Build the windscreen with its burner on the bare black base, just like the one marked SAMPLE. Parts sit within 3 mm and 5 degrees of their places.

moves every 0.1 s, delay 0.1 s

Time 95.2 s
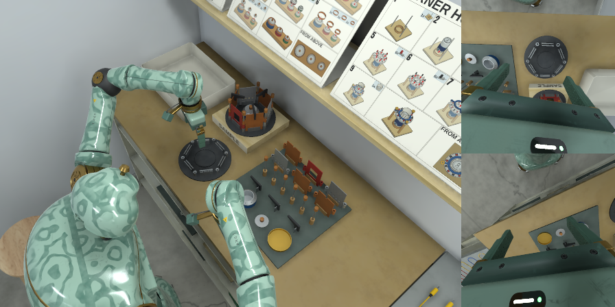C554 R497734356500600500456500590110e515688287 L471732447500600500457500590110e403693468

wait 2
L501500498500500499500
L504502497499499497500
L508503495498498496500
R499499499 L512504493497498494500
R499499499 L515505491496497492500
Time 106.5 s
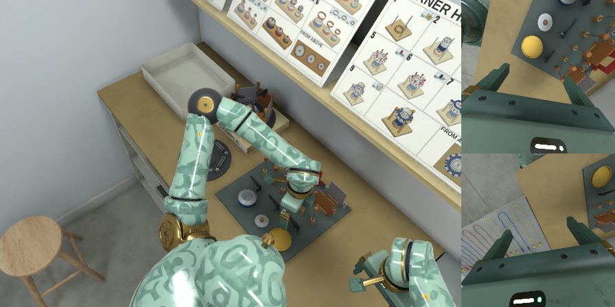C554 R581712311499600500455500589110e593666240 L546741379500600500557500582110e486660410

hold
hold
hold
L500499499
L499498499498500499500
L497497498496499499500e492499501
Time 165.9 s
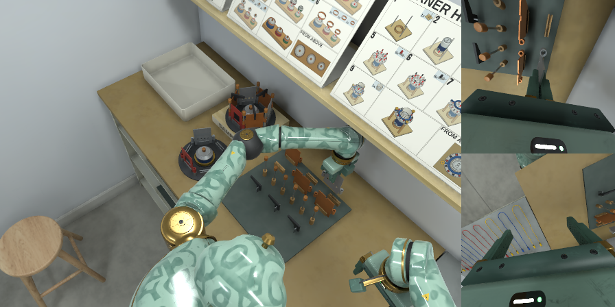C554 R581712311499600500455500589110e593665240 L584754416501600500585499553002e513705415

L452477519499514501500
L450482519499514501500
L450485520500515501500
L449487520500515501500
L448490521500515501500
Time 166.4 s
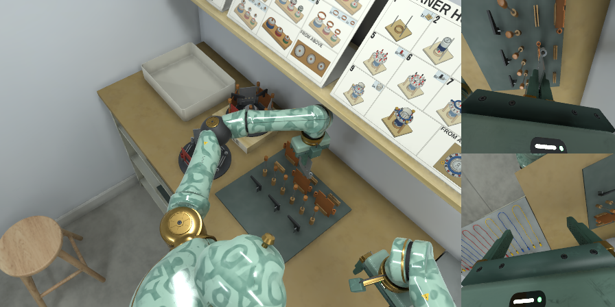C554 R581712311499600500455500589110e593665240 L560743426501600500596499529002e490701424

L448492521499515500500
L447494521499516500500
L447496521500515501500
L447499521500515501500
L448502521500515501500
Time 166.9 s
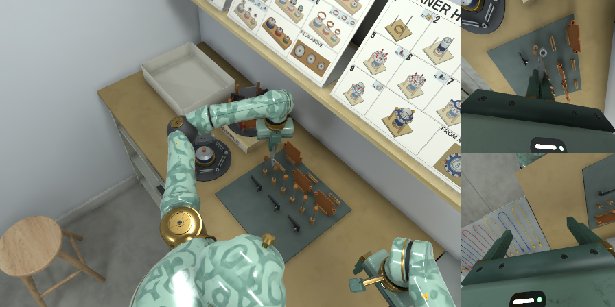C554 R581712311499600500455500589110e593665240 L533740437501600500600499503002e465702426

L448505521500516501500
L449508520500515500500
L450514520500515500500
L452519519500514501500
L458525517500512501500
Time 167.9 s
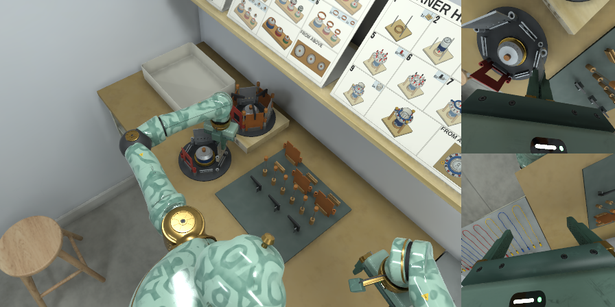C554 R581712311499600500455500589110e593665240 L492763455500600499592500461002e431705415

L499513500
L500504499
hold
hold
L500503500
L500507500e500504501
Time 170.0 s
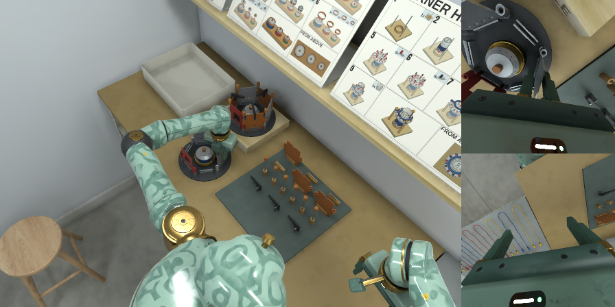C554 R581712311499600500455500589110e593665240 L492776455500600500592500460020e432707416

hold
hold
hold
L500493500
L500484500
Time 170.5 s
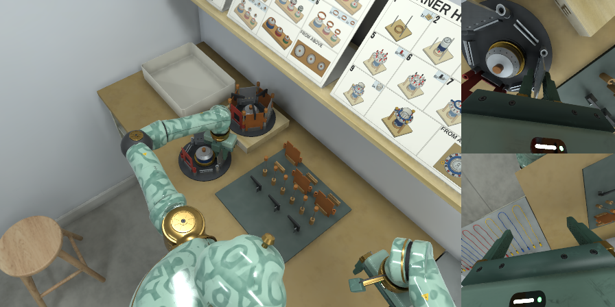C554 R581712311499600500455500589110e593665240 L492776455500600500592500460020e432707416

L500474499
L501465499
L506465500500497500500
L514472500500493500500
L524480501499489500500
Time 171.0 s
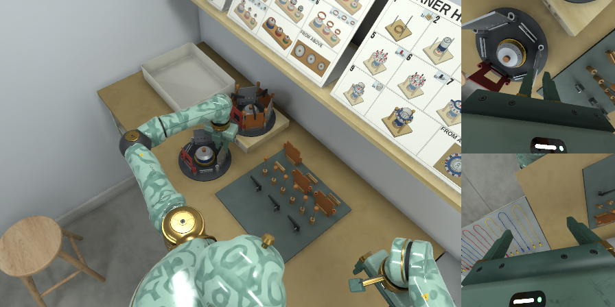C554 R581712311499600500455500589110e593665240 L493761455501600501593500463020e431705415

L533485501499486500500
L540490502500483500503
L543494501500481500500
L544495501500480500500
L543495502501480500500e538497512
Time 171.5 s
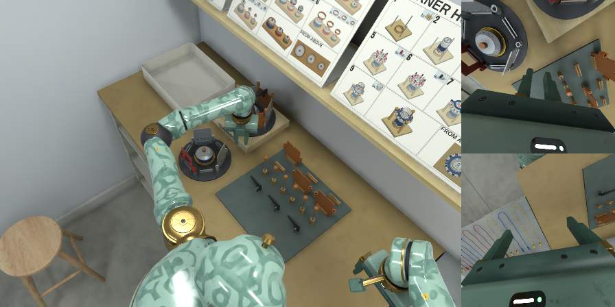C554 R581712311499600500455500589110e593665240 L512755455501600499600499492023e446706422

L544495502501480500500
L544495501501481499500
L544497501500481499500
L544498502500480500500
L544499501500480500500
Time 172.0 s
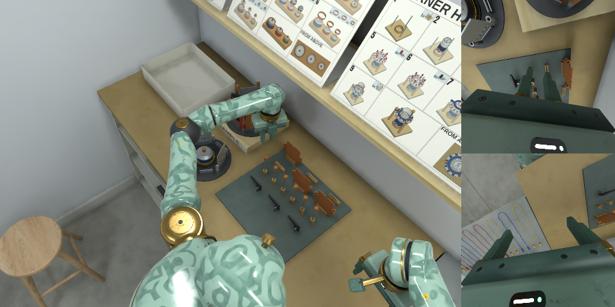C554 R581712311499600500455500589110e593665240 L536753456501600500596499527023e467705426

L544501501501480500500
L540504501501482499500
L534507501501485499500
L524511501501489500500
L514515501500493500500
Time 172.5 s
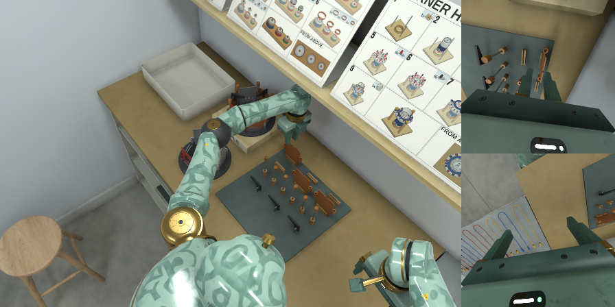C554 R581712311499600500455500589110e593665240 L556755456500600500583500556023e489704425

L506514501
L501508500
L500501500501500499500
hold
hold
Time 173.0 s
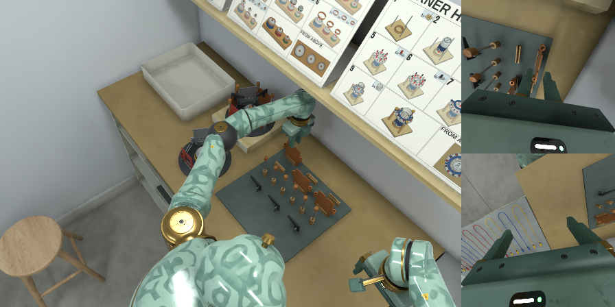C554 R581712311499600500455500589110e593665240 L559760457501600500580499560023e494706423

L500505500
L499512500
L499519499
L500523499
L500524500
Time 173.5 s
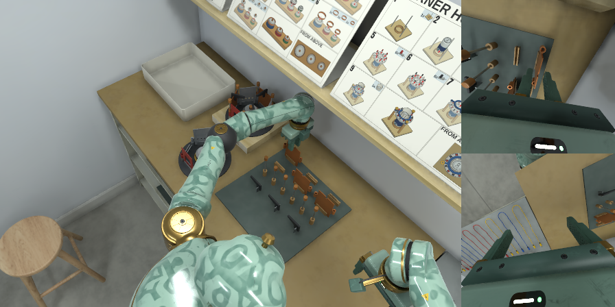C554 R581712311499600500455500589110e593665240 L559766457501600500580499560023e494708423

L500522500
L499517500
L499511500500500500500
hold
hold
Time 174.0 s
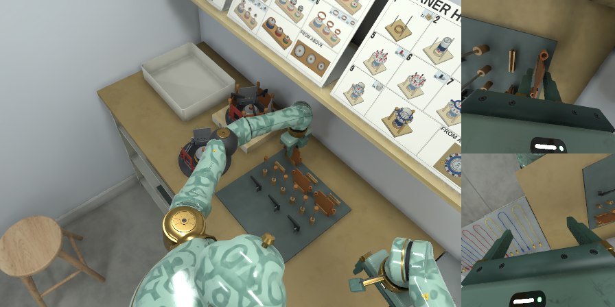C554 R581712311499600500455500589110e593665240 L559775457501600500580500560023e495713423

hold
L499499499500500500477
hold
L500500500
hold
hold
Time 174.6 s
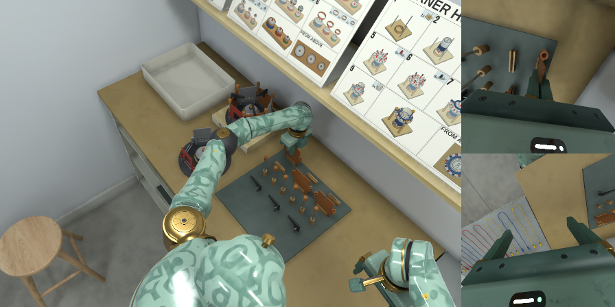C554 R581712311499600500455500589110e593665240 L559775457501600500580500560002e495713423

hold
L500499500
L500497500e500495500
L500490500
L499480499
L496474499500501500500
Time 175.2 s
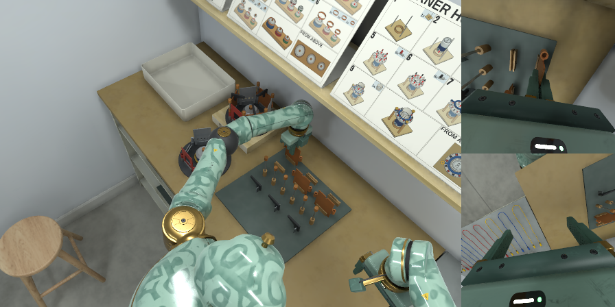C554 R581712311499600500455500589110e593665240 L559773457500600500580500560002e495711423

L491471499500503500500
L481472497500506500500
L469473496500508500500
L458476497499511500500
L451479497499514501500
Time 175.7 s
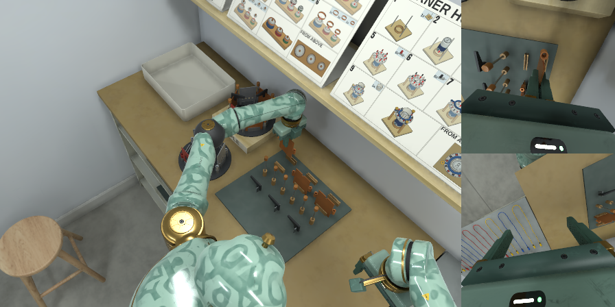C554 R581712311499600500455500589110e593665240 L549758456501600501585499552002e485706425

L447483497499516501500
L446486498499516501500
L445488500499516500500
L445489501500516500500
L444491502500516501500
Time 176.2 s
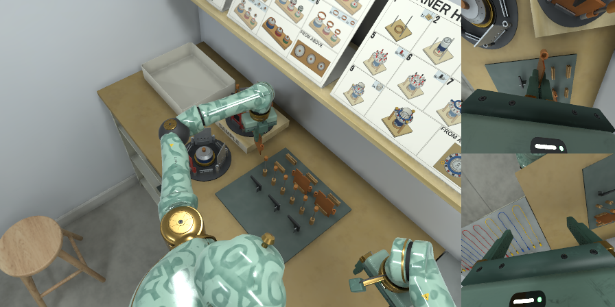C554 R581712311499600500455500589110e593665240 L522751456501600500596499526002e459705425

L444492504499516501500
L445494506499516501500
L445495508500516501500
L445497509500517501500e467505484
L445498511499516500500e471508484
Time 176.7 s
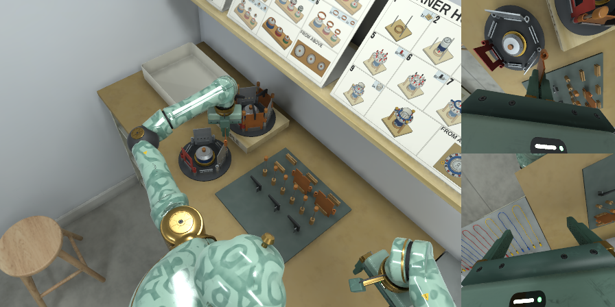C554 R581712311499600500455500589110e593665240 L493747459500600500600500497002e437705418

L446501512500516500500
L447505513500515501500
L450510514500515501500
L456513513500514500500
L466518511501510500500
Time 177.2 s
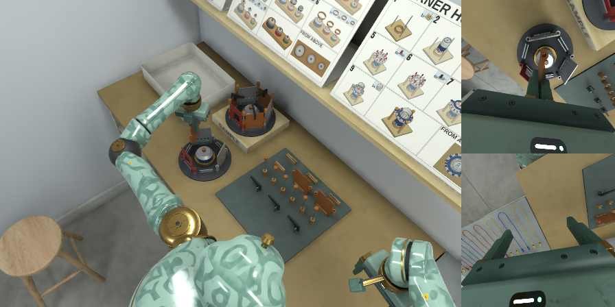C554 R581712311499600500455500589110e593665240 L466750466500600499595500469002e424708410

L475521508501507500500
L487522504
L494520501500502500500
L499512500e499506500
hold
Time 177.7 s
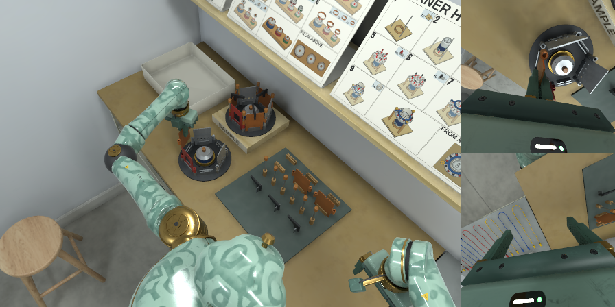C554 R581712311499600500455500589110e593665240 L457761469500600500592500460002e420711407

hold
hold
L500501500
L500504500
L499506500
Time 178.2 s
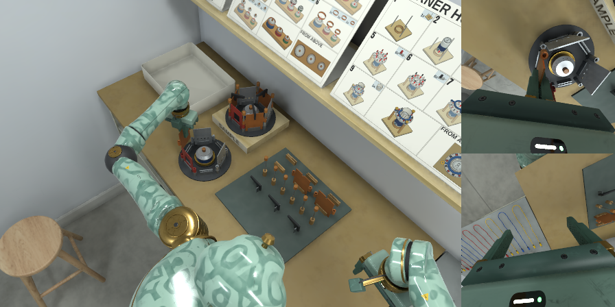C554 R581712311499600500455500589110e593665240 L457761469500600500592500460002e420713407

L499508499
L500510499
L501512499
L501512499
L501510499
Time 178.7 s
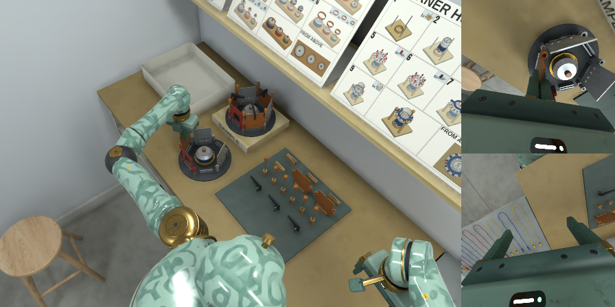C554 R581712311499600500455500589110e593665240 L458767469500600500592500460002e420713407

L500508500
L500506500
L500505500
L500506499
L500508499
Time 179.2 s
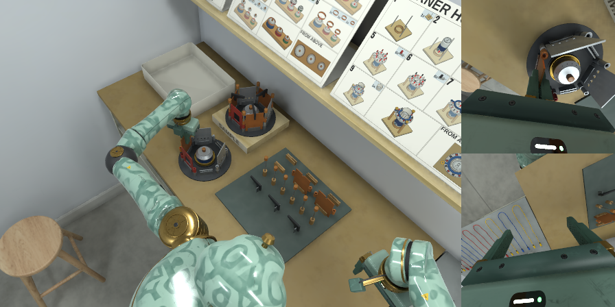C554 R581712311499600500455500589110e593665240 L458771469500600500592500460002e420714407

L500509500
L500509500
L500507500
hold
L499501499
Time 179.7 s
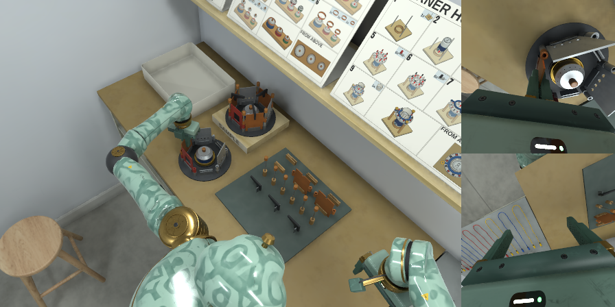C554 R581712311499600500455500589110e593665240 L458775469500600500592500460002e421714407

hold
hold
L499500500500500501518
hold
L500499499500500500500
L500497499
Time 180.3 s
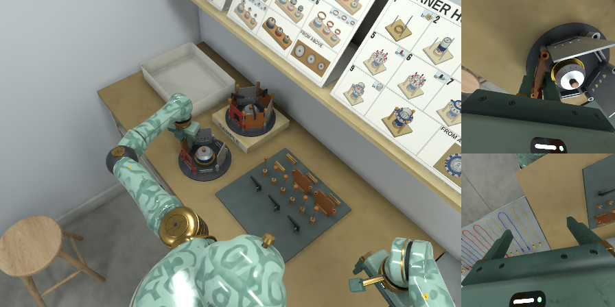C554 R581712311499600500455500589110e593666240 L458775469500600500592500460020e421714407

L500489499e500501500
L500480500e500501500
L501470500
L502466498500499499500
L508470494500498499500
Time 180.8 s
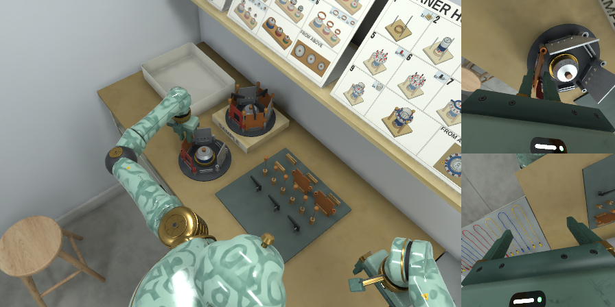C554 R581712311499600499455500589110e593665240 L458766469500600500592500461020e420714407

L515477489500495500500
L527483483500492500500
L536488478499489500500e504496504
L543492474499487500500
L547494472499486500503
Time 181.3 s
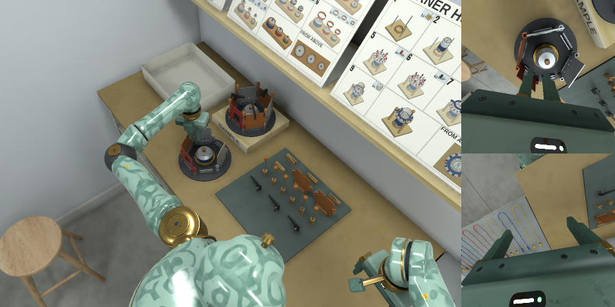C554 R581712311499600499455500589110e593665240 L471756461501600501596499474020e421710407

L549496472499486500500
L549496474500486500500
L550496475500485500500
L550496476499485499500
L551496477499486499500
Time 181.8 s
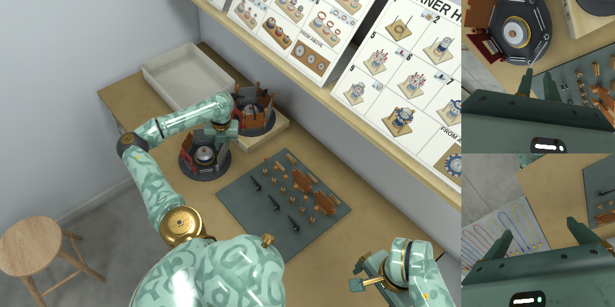C554 R581712311499600499455500589110e593665240 L496754447500600501600500500023e429706414

L551495479500486500500
L552495480500485500500
L552496481500485499500
L552497482499486499500
L552498483500486500500e547495511
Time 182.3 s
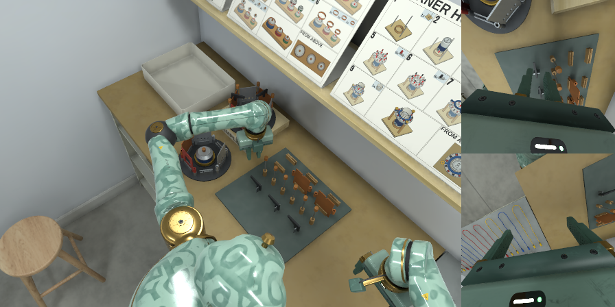C554 R581712311499600499455500589110e593665240 L523752436501600500597499526023e449705423

L553498484500486500500e550493508
L553499485500485499500
L553502487500485499500
L552505488500486499500
L543509491500489499500
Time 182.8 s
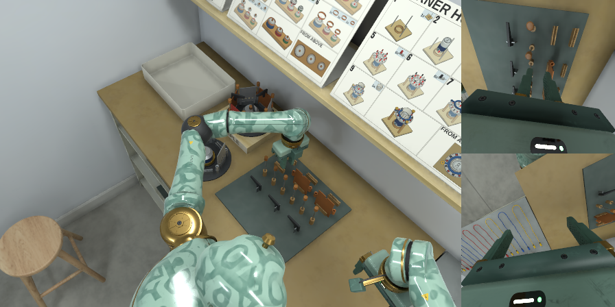C554 R581712311499600500455500589110e593665240 L551752428500600500587500550023e476702426

L533512494501492500500
L520515497501495499500
L509516498500497499500
L502510500
L500503501
